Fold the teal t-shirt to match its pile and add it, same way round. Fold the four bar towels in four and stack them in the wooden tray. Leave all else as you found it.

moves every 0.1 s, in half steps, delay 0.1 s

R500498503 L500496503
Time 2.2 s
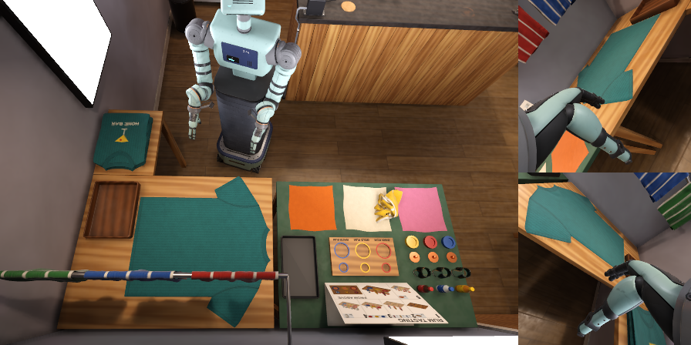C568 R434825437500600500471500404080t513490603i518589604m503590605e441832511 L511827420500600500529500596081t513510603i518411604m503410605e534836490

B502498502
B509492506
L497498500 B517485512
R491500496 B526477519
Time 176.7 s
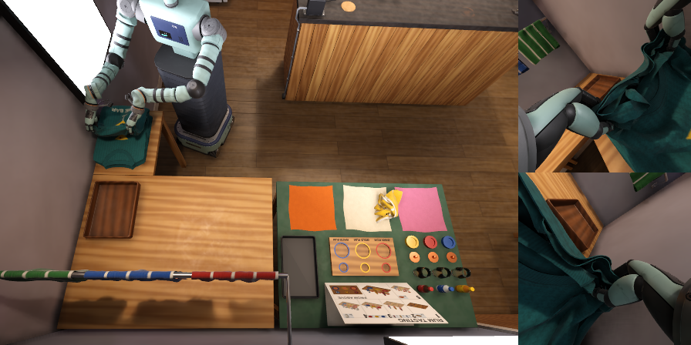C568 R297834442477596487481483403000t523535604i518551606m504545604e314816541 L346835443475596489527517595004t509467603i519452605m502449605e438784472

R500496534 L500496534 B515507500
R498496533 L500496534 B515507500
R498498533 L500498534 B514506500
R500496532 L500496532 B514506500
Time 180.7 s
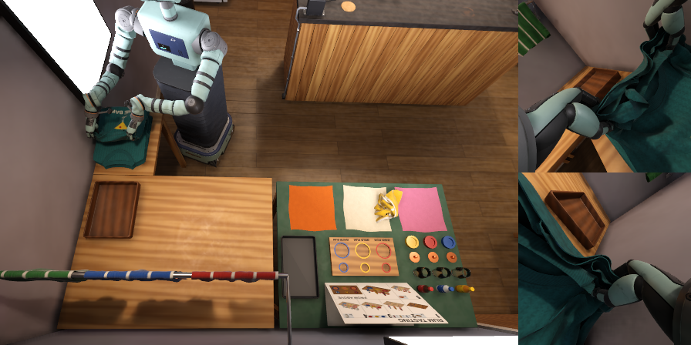C568 R297841435478597496481492402000t523535604i518551606m504545604e314823530 L346841436478598498527508596004t509467603i519452605m502449605e437789453

R500524476511500498500 L502524477512502496500
R502526477514500498500 L502526477514500498500
R503526478515500496500 L502528477514498498500
R503528478515500496500 L503528478515500496500i497520490
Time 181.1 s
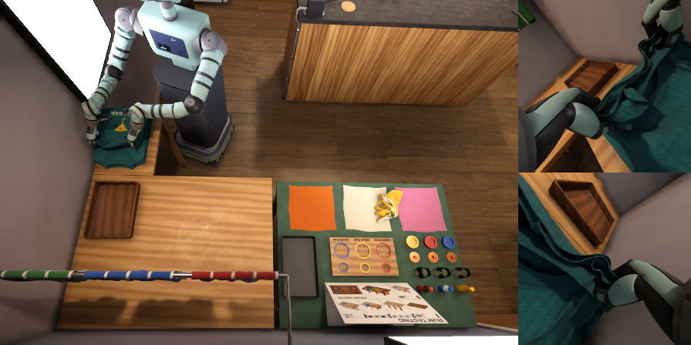C568 R297847430480598506481502402000t523535604i518551606m504545604e315819523 L346847431480598508528498596004t509467604i519452605m502449605e436790454

R502528480514500498500 L504528481515500496500
R500522486511500498500 L503522485512500496500
R501514491508500499500 L503516490507500497500
R502506497 L502506497503500500500
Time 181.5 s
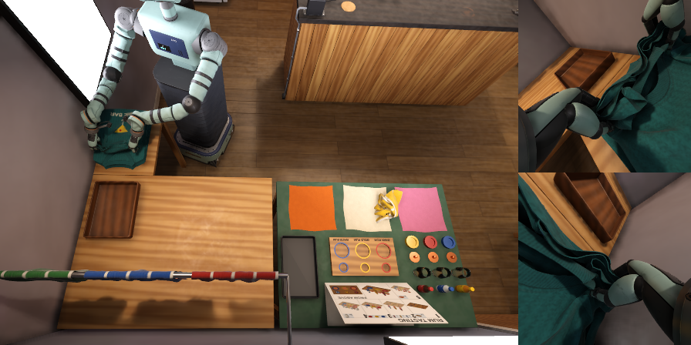C568 R297854426482597516481513403000t523535604i518550606m504545604e317813515 L346853427484597518528487595004t509467604i519453605m502449605e433791455

hold
hold
hold
L502498501
hold
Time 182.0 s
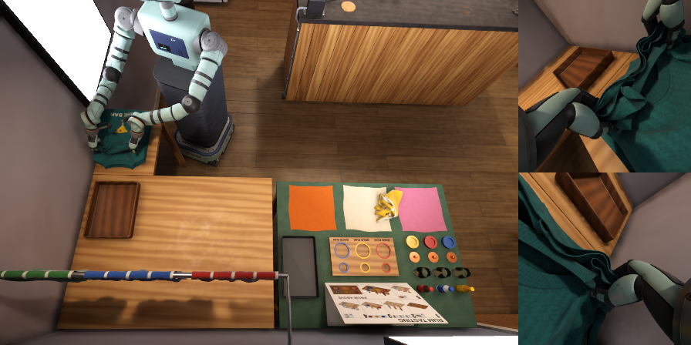C568 R297854426482597517481514403000t523535604i518550606m504545604e317812514 L346854426483597519528486595004t509467604i519453605m502449605e432791456

hold
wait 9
R502500497504500501500 L502500497504500498500
R503504490508500499500 L501504491510500497500
R502508484512500496500 L503508485512500496500
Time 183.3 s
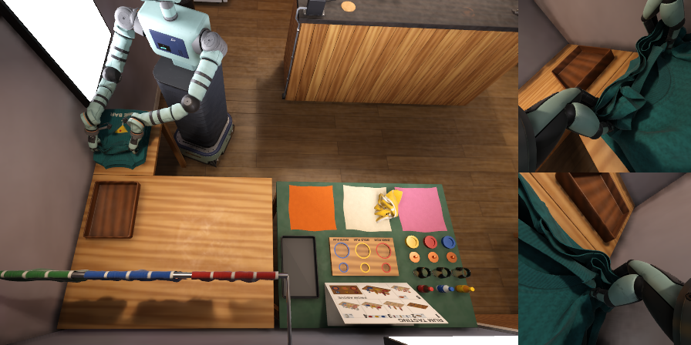C568 R297855425482596519481516403000t523535604i518550606m504545604e318811513 L346855426485597521527484595004t509467604i519453605m502449605e431791456

R503508482515500496500 L503510482513500495500
R503506485514500498500 L502508484512500496500t507470484
R504504491508500499500i498477489 L503504490508500499500
R502500497504500501500
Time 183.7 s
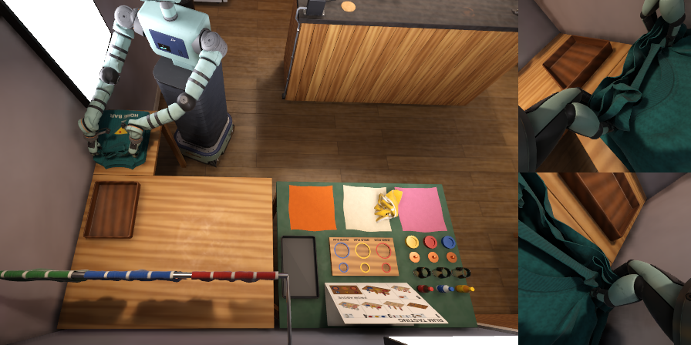C568 R297857421485594529482526405000t523535604i518550606m504545604e320802503 L346857422487594531527474593004t510468604i519453605m502449605e426791459

L503498500500500500500
L503498500500500500500
hold
hold
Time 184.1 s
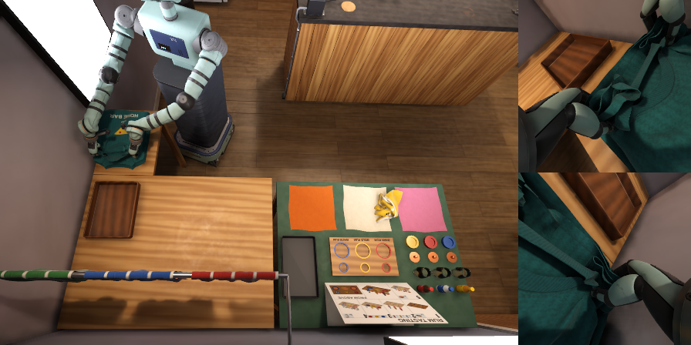C568 R297857421484594530482528406000t523535604i518550606m504545604e322799501 L346857422487594532527472592004t510468604i519453605m502449605e425791459

R503496500t494527486i498478490m500493497 L503498500t507472486i497518492m501511496
Rt492516493i499485494m500497499 L502496497t505483493i498510496m501507498
R502494497t490497499i499499498m500506500 L502496497t503501499i498498499m501499499
Rt490495500i499498499m500504500 L502496497t502504501i498497500m501500500
R503494500t489490500i500504499m500509500 L502496497t503509501i499492500m501495500
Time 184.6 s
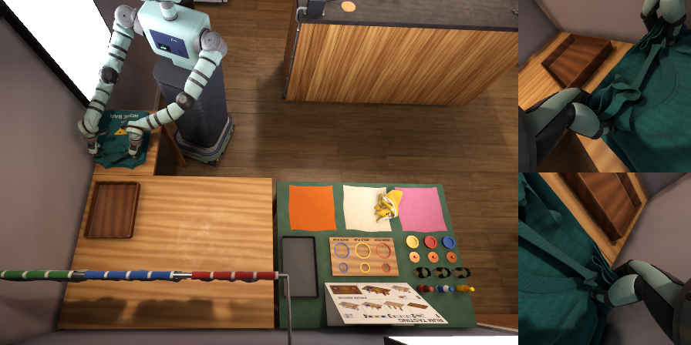C568 R297857420484594530482528406003t522533604i518551606m504547605e322798500 L346857421488594532527472592007t510469604i519451605m503449605e425791459

R503494500t492494500i500502500m500505501 L501494498t502506500i499496500m500498500
R503492500t494489500i500508500m500509501 L503492500t502510500i499491500m500493500
R502492501t497485499i500511500m500510500 L503494500t501510500i500491500m500491500
Rt500489500i500509500m500507500 Lt500507500
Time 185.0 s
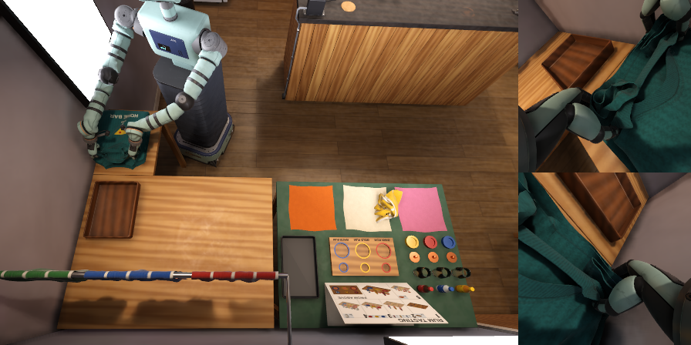C568 R297857419484594530482528406020t510523604i518555605m504556606e323796499 L346857420488594532527472592022t513478605i517444605m503444605e424790459

Rt503497500i500504500
Lt499501500i500499500
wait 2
Rt501501500
R504494505 L503494502
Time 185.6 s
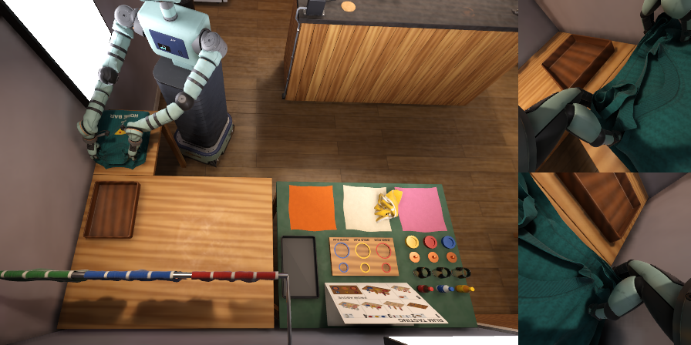C568 R297857419484594530482527406035t512515604i518563605m504563605e323795498 L346857420488594532527473592036t513485605i518437605m504437605e424790459

R505494506 L505494503
hold
hold
hold
R502486504494500501500 L502486501496500502500
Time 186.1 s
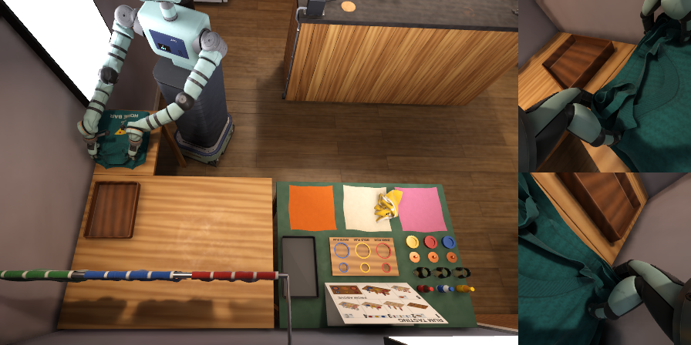C568 R297857419484594530482527406035t513515604i518563605m504563605e322796499 L346857420488594532527473592036t513485605i518437605m504437605e424790459

R503474502489500502500 L502476501490500503500e515486486
R504464505483500503500 L503466502483500503500
R503458507480500503500 L504458505479500505500
R503456510480500503500 L506456509481500506500
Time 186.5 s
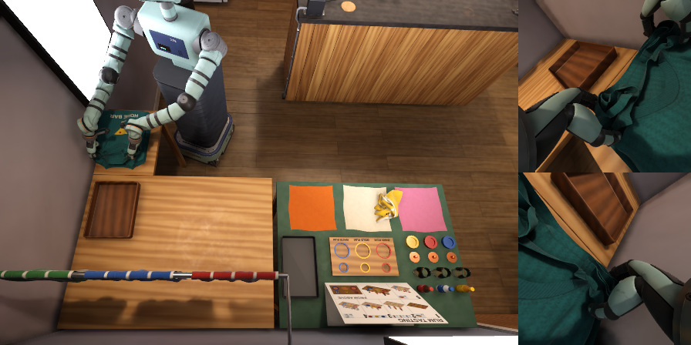C568 R297851419483596521481518403035t513515604i518563605m504563605e319805506 L346851420486596523527482595036t513485605i518436605m504437605e430787455

R505460513482500504500 L505458513483500507500
R505462521482502504500 L505462521484500506500
R505462528483500503500 L506464526485500504500
R507464535483500503500 L508464533485500504500
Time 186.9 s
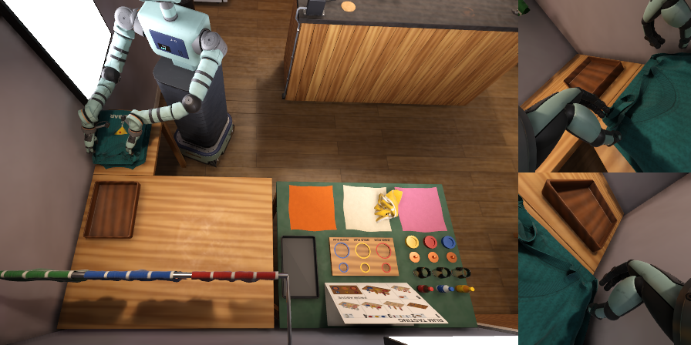C568 R297844421480598509480505402035t513515604i518563605m504563605e317811512 L347844422481598511527495596036t513485605i518436605m504437605e435785452

R508468537483500503500 L508466537485500504500
R507476535489500502500 L506474536488500504500
R505482528492500501500 L506482526490500503500
R504490515 L504492515
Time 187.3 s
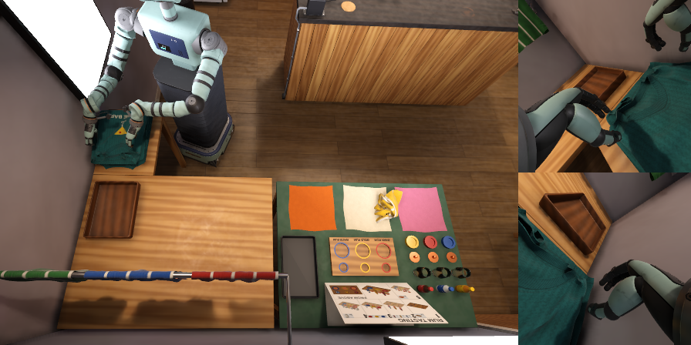C568 R299837428478598497481493402035t513515604i518563605m504563605e316818522 L348837429478598500527506596036t513485605i518436605m504437605e439784451

hold
L502498501
hold
hold
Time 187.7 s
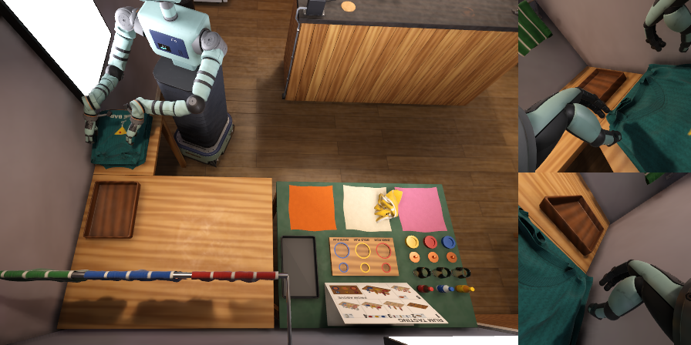C568 R299837430478597496481491402035t513515604i518563605m504563605e315820524 L348837430478597498527508596036t513485605i518436605m504437605e439785450

hold
R502496501
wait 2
R502498501
hold
R502496501
R504500498t500502500i500498500m500499500 L500502500500502500500t500497500i500501500m500501500
